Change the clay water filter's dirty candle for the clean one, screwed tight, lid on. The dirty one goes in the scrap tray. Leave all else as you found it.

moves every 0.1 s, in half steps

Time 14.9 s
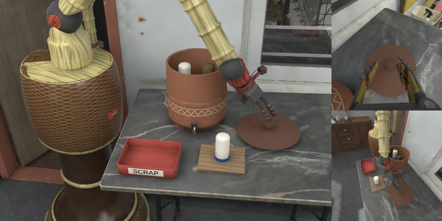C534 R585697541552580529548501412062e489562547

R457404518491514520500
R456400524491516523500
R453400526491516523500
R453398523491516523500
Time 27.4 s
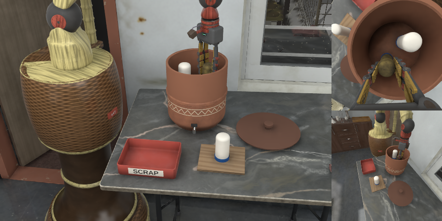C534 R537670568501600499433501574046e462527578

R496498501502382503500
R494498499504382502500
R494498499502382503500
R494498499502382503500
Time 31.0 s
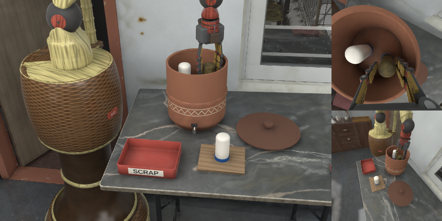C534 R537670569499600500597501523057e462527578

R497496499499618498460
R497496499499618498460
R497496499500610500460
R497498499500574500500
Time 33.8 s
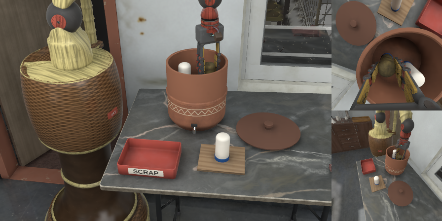C534 R537670569501600500405501470046e461527578

R496496501499382503511
R497496499499382503500
R497496499499388503500
R497496499499428503500
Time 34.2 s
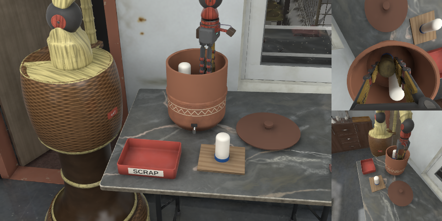C534 R537670568500600500464500407047e461528578

R497496499498470501500
R497496499
hold
hold
hold
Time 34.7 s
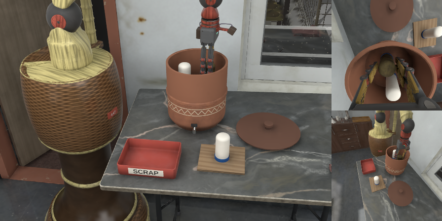C534 R537670569500600500469500405057e461528578

R497496499500546500500
R497496499500594500500
R497496499500618500500
R497496499500618500500
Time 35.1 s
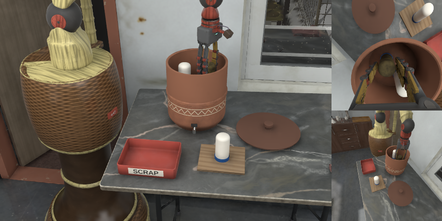C534 R537670569500600500426500432057e461528578

R497496499497618499500
R497496499497618499500
R497496499498618501500
R496498498500618500500
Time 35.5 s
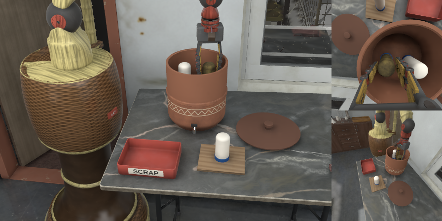C534 R537669569500600500400500509057e461528578

R498498497499618498500
R497496499499618498500
R497494499500618500500
R497496499500618500500
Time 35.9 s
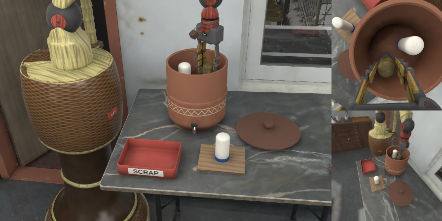C534 R537670568500600500432500573057e461528578

R497498499498618501500
R497498499498618501500
R497496499498618501500
R497496499499618498500
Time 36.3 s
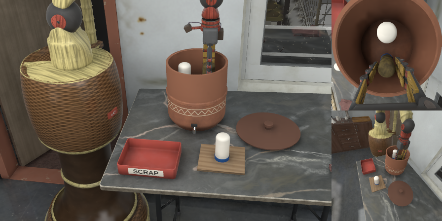C534 R537670568499600500519500598057e461528578

R497496499499618498500
R494496499499618498500
R497496499500618500500
R497496499500618500500
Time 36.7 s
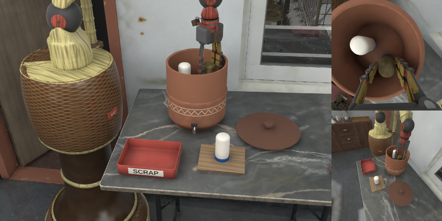C534 R537670568500600500586500552057e461528578

R497498499500618500500
R497498499498618501460
R497496499498618501460
R497496499499610498460
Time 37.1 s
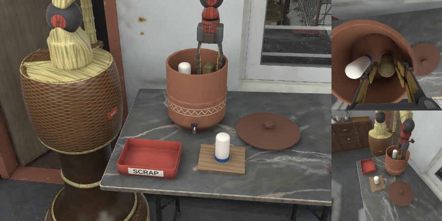C534 R537670568499600500596501471057e461528578

R496496501499572498500
R494496499500532500500
R497496499500506500460
R497498499500490500460
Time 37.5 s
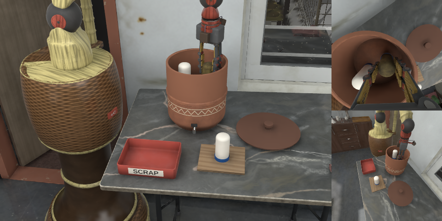C534 R537670568500600500581500442046e461528578

R497496499500450500490
R497496499500410500490
R497494499502386499490
R496494501503382501500
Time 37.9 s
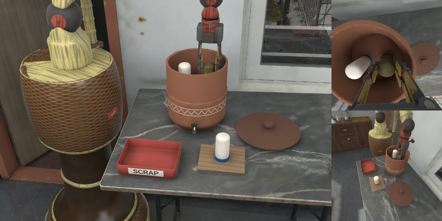C534 R537669568500600499600500491046e461528578

R496494501503382501500
R496494501501382502500
R496494501501382502500
R496494501503382501500
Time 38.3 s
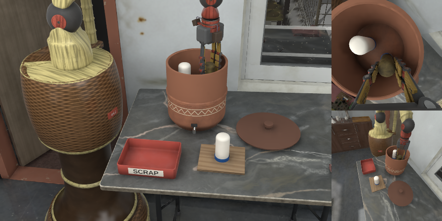C534 R537669568500600499574500567046e461528578

R494494499503382501500
R494494499501382502500
R494494499503382501500
R494494499503382501500
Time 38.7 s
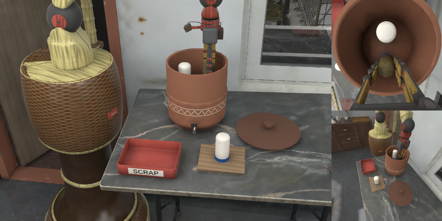C534 R537669568500600499500501600046e460528578

R494494499501382502500
R494494499502382503500
R494494499502382503500
R494494499502382503500
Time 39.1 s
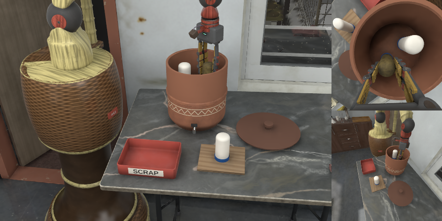C534 R537669569501600499426501567046e460528578

R494494499502382503500
R496492498502382503500
R496492498502382503500
R496494498501382502500
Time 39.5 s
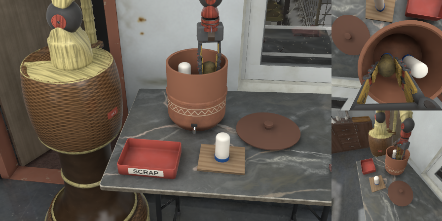C534 R537669568500600500400500490046e460528578

R494494499501382502500
R494492499500382500500
R496492498500382500500
R497492499500388500500
